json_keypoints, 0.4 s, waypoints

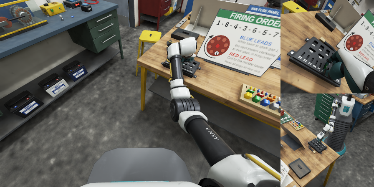R 688 -290 49, 3 -2 -100, 81 -58 4, 5, tips 15 34 124, 15 63 125, 6 45 63, -10 43 56, -22 42 51. Base. Camera 103 -4 530, 59 -1 -81, -1 -100 0
{"arm": {"points": [684.3, -288.0, 169.0, 677.6, -283.2, 48.7, 698.0, -297.6, 49.5], "thumb": [14.8, 34.0, 123.9], "index": [15.4, 62.8, 125.3], "middle": [6.4, 45.1, 63.1], "ring": [-10.5, 42.5, 55.6], "little": [-22.1, 42.2, 50.7]}, "base": [0.0, 0.0, 0.000]}

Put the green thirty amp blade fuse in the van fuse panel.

{"arm": {"points": [684.5, -288.1, 168.8, 675.4, -281.5, 48.4, 700.8, -299.6, 49.5], "thumb": [15.3, 30.7, 123.8], "index": [15.4, 67.4, 125.4], "middle": [6.4, 45.1, 63.2], "ring": [-10.7, 42.8, 55.4], "little": [-21.6, 41.7, 51.0]}, "base": [-0.1, 0.1, 0.000]}
